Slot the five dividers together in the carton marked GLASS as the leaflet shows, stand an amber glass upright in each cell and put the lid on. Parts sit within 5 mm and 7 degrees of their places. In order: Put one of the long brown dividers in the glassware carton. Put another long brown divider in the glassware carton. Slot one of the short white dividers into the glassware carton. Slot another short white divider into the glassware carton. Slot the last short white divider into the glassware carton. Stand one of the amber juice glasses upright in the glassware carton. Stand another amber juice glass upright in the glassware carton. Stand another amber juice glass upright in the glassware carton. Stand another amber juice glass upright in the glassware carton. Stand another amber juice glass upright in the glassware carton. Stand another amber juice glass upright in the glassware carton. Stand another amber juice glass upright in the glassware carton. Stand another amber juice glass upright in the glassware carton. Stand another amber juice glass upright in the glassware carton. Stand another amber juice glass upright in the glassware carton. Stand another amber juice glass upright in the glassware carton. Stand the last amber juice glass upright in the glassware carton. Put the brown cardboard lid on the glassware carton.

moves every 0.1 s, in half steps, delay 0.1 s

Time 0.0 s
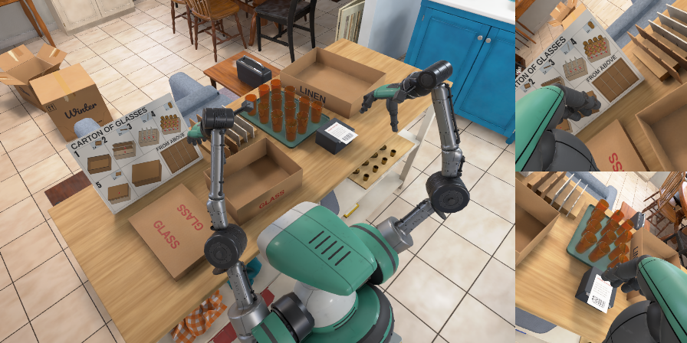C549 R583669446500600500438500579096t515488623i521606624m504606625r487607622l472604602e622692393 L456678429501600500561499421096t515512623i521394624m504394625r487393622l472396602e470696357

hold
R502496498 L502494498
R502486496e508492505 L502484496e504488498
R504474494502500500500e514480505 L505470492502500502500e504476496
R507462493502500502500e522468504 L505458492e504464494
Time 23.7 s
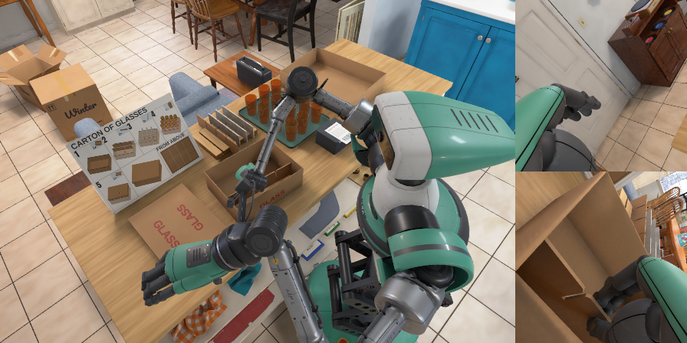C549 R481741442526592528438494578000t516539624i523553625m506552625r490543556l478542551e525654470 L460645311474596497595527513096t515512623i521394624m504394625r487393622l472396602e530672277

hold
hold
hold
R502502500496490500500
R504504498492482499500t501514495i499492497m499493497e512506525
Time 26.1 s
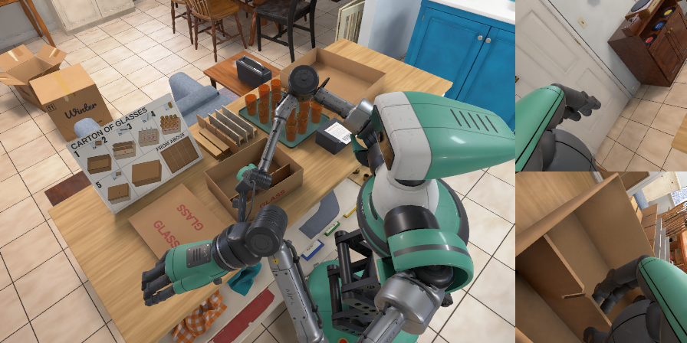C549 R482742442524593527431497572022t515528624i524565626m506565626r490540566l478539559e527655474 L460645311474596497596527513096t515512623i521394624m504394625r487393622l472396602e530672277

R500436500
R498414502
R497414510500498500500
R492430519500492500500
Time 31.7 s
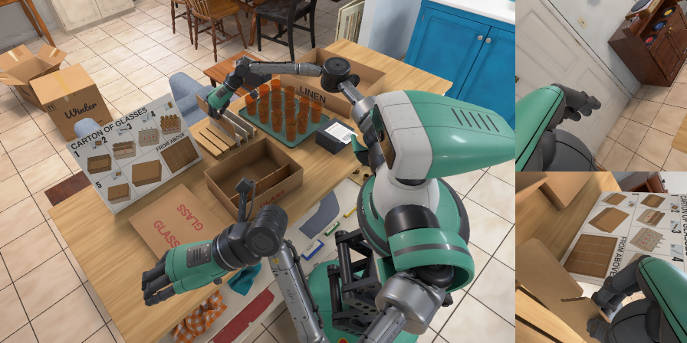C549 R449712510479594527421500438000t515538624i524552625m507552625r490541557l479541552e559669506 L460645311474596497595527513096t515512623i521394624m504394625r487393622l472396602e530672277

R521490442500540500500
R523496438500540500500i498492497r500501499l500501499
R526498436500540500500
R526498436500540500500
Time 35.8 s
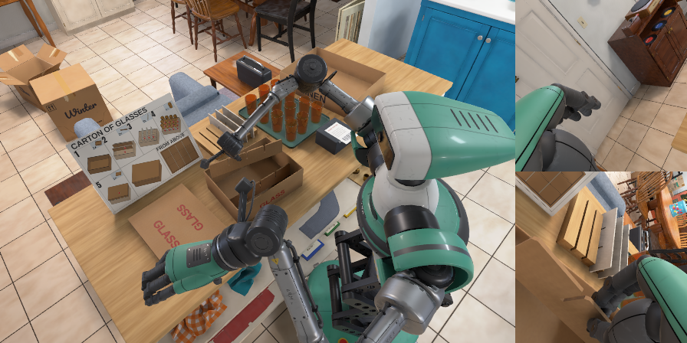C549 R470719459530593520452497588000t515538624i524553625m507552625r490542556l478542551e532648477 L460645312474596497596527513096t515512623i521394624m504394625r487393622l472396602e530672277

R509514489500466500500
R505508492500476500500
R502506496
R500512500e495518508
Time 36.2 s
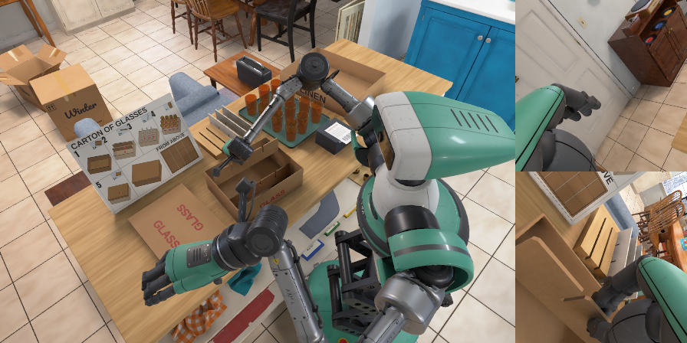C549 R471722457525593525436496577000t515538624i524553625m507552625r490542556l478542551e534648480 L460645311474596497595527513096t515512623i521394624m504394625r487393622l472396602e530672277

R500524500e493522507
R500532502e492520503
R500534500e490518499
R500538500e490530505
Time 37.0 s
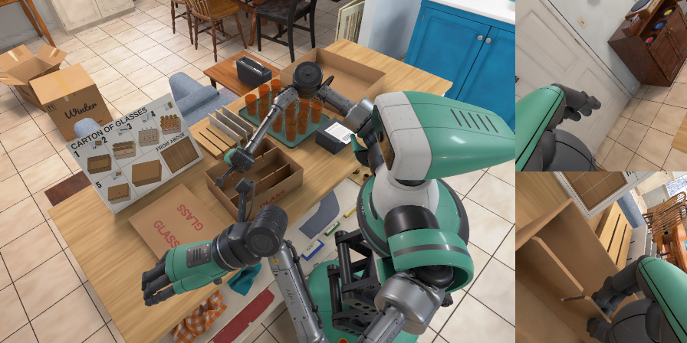C549 R471735457525594525435496576000t515538624i524553625m507552625r490542556l478542551e531658482 L460645311474596497596527513096t515512623i521394624m504394625r487393622l472396602e530672277

R502526500
R502514500
hold
hold
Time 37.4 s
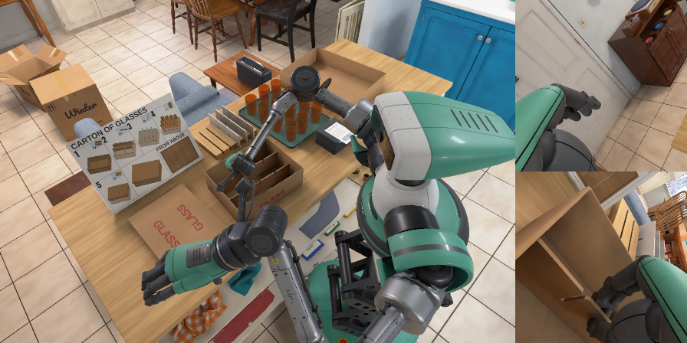C549 R471741457525594525436496576000t515538624i524553625m507552625r490542556l478542551e530660481 L460645311474596497596527513096t515512623i521394624m504394625r487393622l472396602e530672277

hold
R500502500
R500506500t501513495i499494497m499493496r500501500e498514504
R500508502t500505499i500498499m499497499
R500506502t500499500i500501500m500501500r500499500
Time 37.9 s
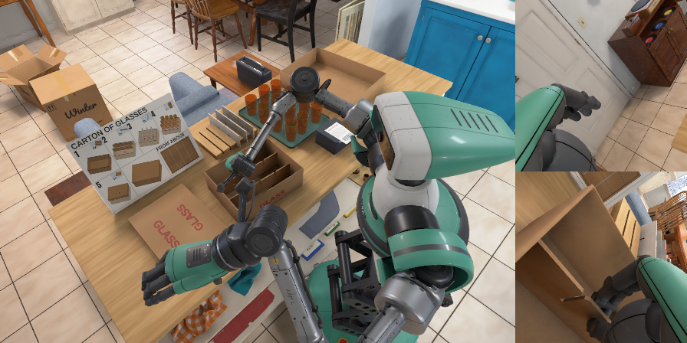C549 R471742457525594525435496576000t515538624i524553625m507552625r490542556l478542551e529661481 L460645311474596497595527513096t515512623i521394624m504394625r487393622l472396602e530672277

Rt500499500i499501500m500501500r500499500
Rt500498500i499502500m500502500
Rt500498500i500503500m500502500
hold
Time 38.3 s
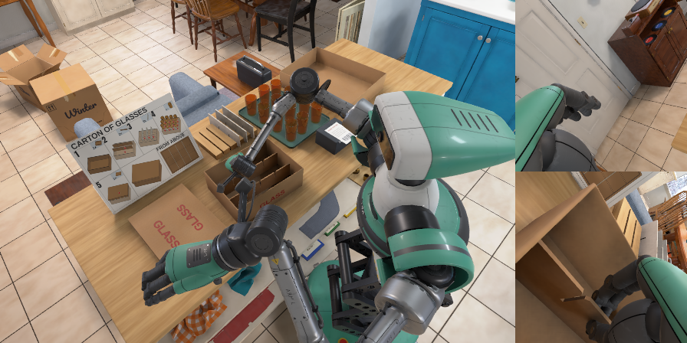C549 R471742457525594525435496576003t515536624i524555625m507554625r490542556l478542551e529662482 L460645311474596497595527513096t515512623i521394624m504394625r487393622l472396602e530672277

Rt500493500i500508500m500510500r500499502l500499501
Rt500493500i500509500m500510500r500499506l501498505
Rt500495500m499508500r500499505l500499503
Rl501498505
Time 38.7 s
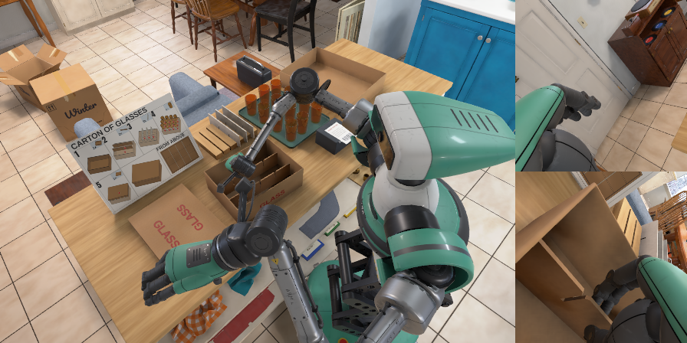C549 R471742457525594525435496576019t515529624i524563625m507564625r490540560l478541554e529662482 L460645311474596497596527513096t515512623i521394624m504394625r487393622l472396602e530672277

Rr500500502l500499504
Rr500500502
Rr500500502l500500502
Rr500500502
Rr500500502l501500501
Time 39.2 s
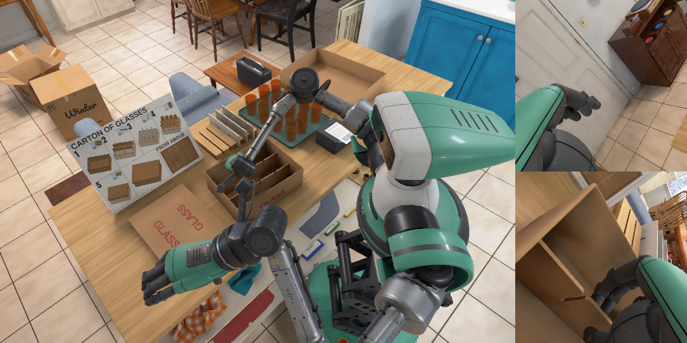C549 R471742457525594525435496576022t515528624i524565625m506565625r490540564l478539559e529662482 L460645311474596497595527513096t515512623i521394624m504394625r487393622l472396602e530672277

Rr500500502
hold
R500486500
R500462500
R500432500
R500412502e521464510
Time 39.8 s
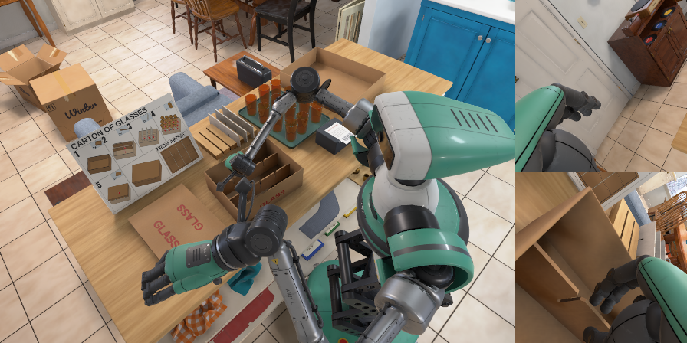C549 R471739457525594525435496576022t515528624i524565625m506565625r490540566l479539559e530661482 L460645311474596497596527513096t515512623i521394624m504394625r487393622l472396602e530672277

R497410508500498500500e523464510
R494430520500490500500e527472516
R491456533500480498500
R488474543500470498500
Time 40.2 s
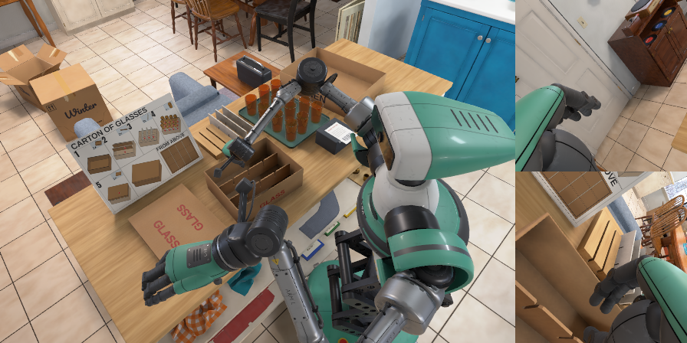C549 R470723459523594526433496575022t515528624i524565625m506565625r490540566l479539559e535655485 L460645311474596497596527513096t515512623i521394624m504394625r487393622l472396602e530672277

R486488551500464498500
R485494557498460500500e550530554
R485498561498458500500
R485500563500458500500
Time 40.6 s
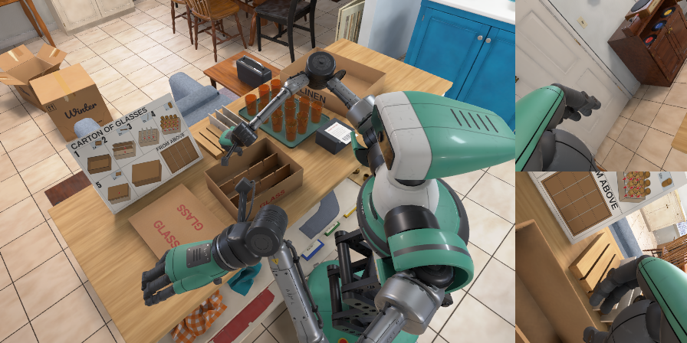C549 R467719469518594530418497557022t515528624i524565625m506565625r490540566l479539559e543656494 L460645311474596497596527513096t515512623i521394624m504394625r487393622l472396602e530672277

R483498561500460500500
R483498559500460500500e553536539
R485498561500460500500e551538534
R485500563500460500500
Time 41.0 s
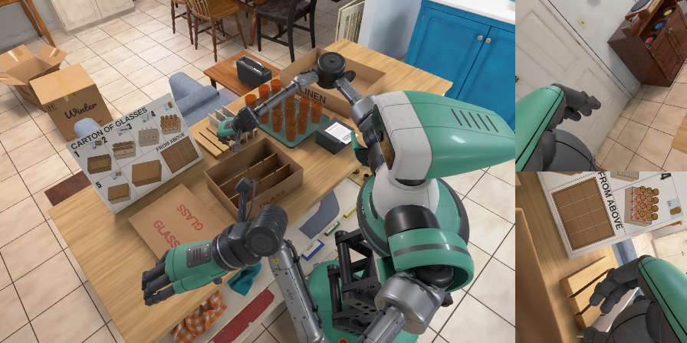C549 R463719481509594534405498531022t515528624i524565625m506565625r490540566l479539559e554663503 L460645311474596497595527513096t515512623i521394624m504394625r487393622l472396602e530672277

R483498563498460500500
R485500561498460500500
R485498561500460500500
R485498561500458500500
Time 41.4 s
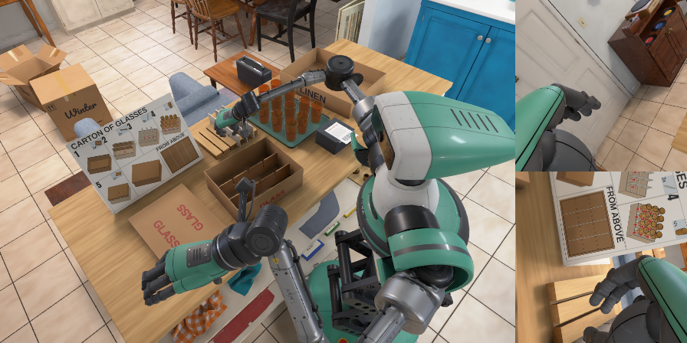C549 R459719494500594535400499503022t515528624i524565625m506565625r490540566l479539559e563668507 L460645312474596497595527513096t515512623i521394624m504394625r487393622l472396602e530672277

R483498563500458500500
R483498563498460500500
R485500563500460500500
R485498563500458500500
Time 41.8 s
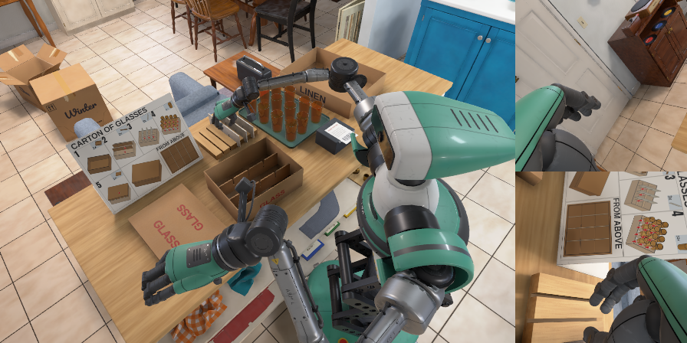C549 R456719506491594533403500475022t515528624i524565625m506565625r490540566l479539559e566671509 L460645312474596497595527513096t515512623i521394624m504394625r487393622l472396602e530672277

R483498563500458500500
R483498563500460498500
R483498563500460498500
R483498563500460500500
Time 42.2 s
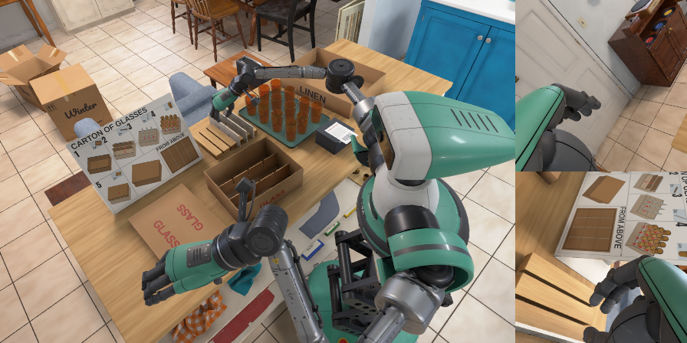C549 R452719519483594529414500449022t515528624i524565625m506565625r490540566l479539559e562672508 L460645312474596497595527513096t515512623i521394624m504394625r487393622l472396602e530672277

R486498547500468502500
R494500524
R497498506502494500500
hold
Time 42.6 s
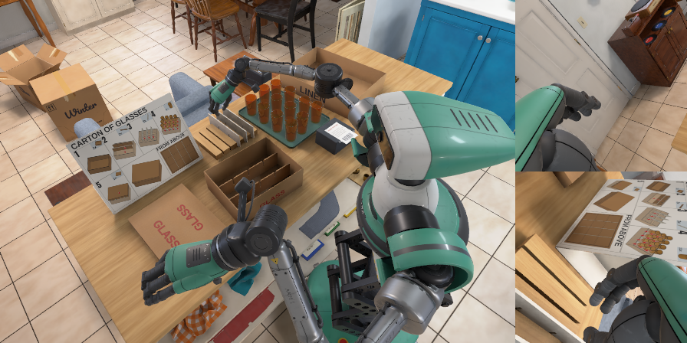C549 R449719528477594525427500432022t515528624i524565625m506565625r490540566l479539559e553673504 L460645312474596497596527513096t515512623i521394624m504394625r487393622l472396602e530672277

hold
R502534500e502506502
R502568500e500512502
R502588500
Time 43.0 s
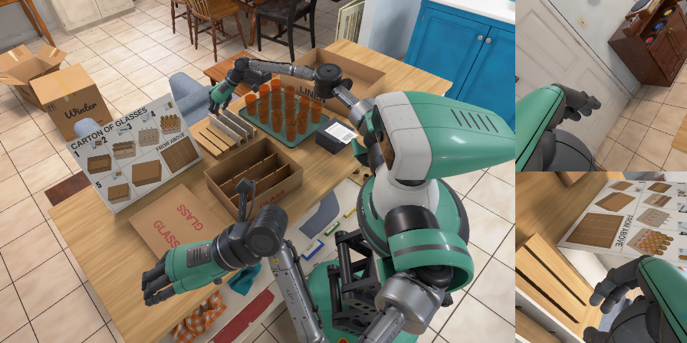C549 R449720528477594525427500431022t515528624i524565625m506565625r490540566l479539559e552673503 L460645311474596497595527513096t515512623i521394624m504394625r487393622l472396602e530672277

R502582500t500502500i500498500m500497500
R502570500t500504500i500496500m500495500
R502552500t500504500i500496500m500495500
R500528500t500504500i500496500m500495500
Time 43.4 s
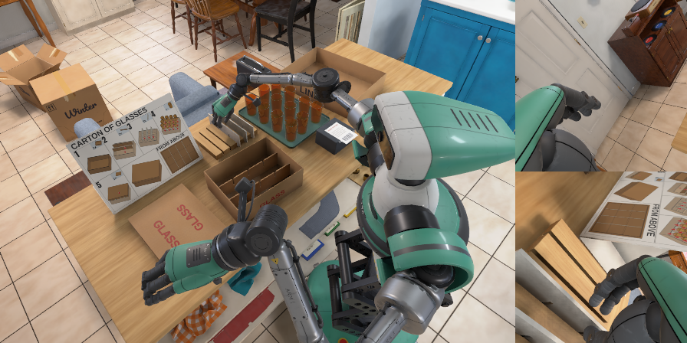C549 R449737528477594525427501432018t515530624i524563625m506563625r490540566l479539559e551678503 L460645312474596497596527513096t515512623i521394624m504394625r487393622l472396602e530672277

Rt500503500i500496500m500495500
Rt500503500i500496500m500495500
Rt500504500i500495500m500494500
Ri500495500m500494500
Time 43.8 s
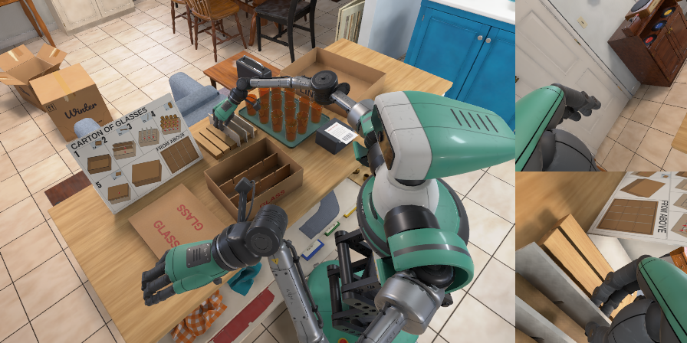C549 R449741528477594525427500432008t515534624i524558625m506556626r490540566l479539559e551680503 L460645312474596497595527513096t515512623i521394624m504394625r487393622l472396602e530672277

Rt500504500i500495500
Rt500499500i500495500m500499499
Rt500507498i499498499m500496498
R500490500t501515495i498496498m499493496r500500497l500500497
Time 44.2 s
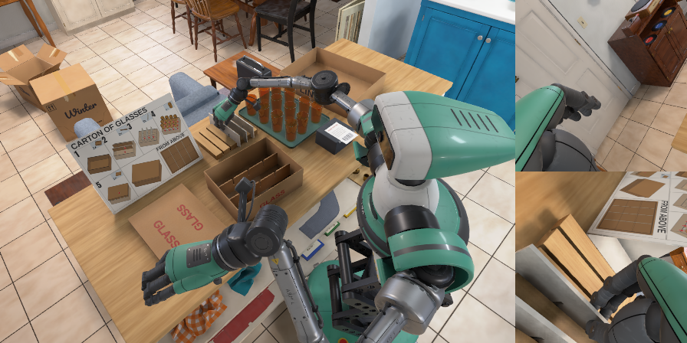C549 R449740528477594525427500432002t515536625i524553626m506552626r490540566l479539559e551680503 L460645311474596497595527513096t515512623i521394624m504394625r487393622l472396602e530672277

R500476500t502521492i498494496m499490495
R500456500i498493496r500500497
R500438498i498492497m499489495r500500497l501501498
R500418498m499489494l501501498
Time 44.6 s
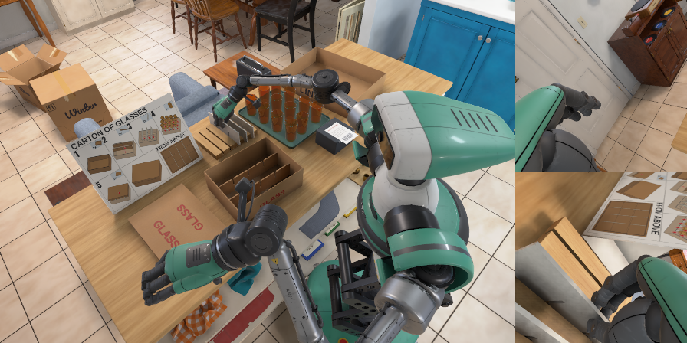C549 R449736528477594525427500432000t515538624i523553624m507552626r490540563l479539557e552678503 L460645312474596497596527513096t515512623i521394624m504394625r487393622l472396602e530672277

R500400498i498491497r500500497l501501498
R504398482500504500500i498490496r500500497l500500498e514460503 Le500500498
R508412453500512500500
R515440423500518500500r500501498l500500498
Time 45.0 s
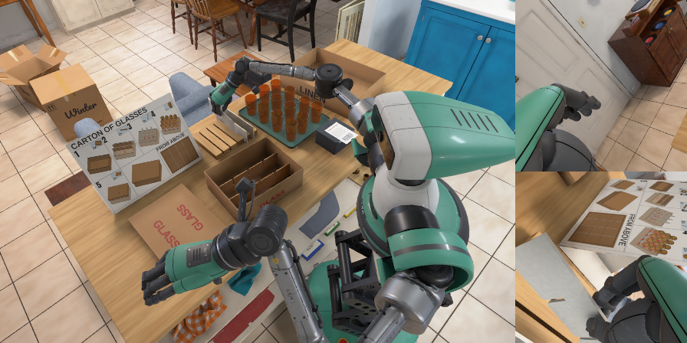C549 R449718527477594525427500432000t516539624i523553625m508551625r490540559l479540554e554672504 L460645312474596497595527513096t515512623i521394624m504394625r487393622l472396602e530672277

R516468401500524500500
R519490389498528500500
R520498385498530500500i498491496r499501499l500501499
R520498385498528500500e516490503
